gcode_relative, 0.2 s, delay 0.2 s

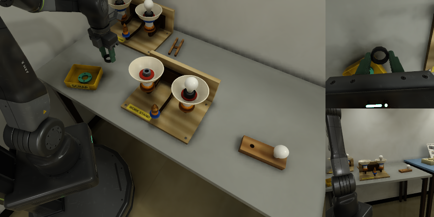R 326 306 88, 0 1 -100, 60 -80 -1, 40. Camera 320 -379 661, 20 53 -83, 95 -32 2

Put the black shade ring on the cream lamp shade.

G91 G1 X8.5 Y-13.6 Z37.8 A0.1 B-0.1 C0.5 S34.0
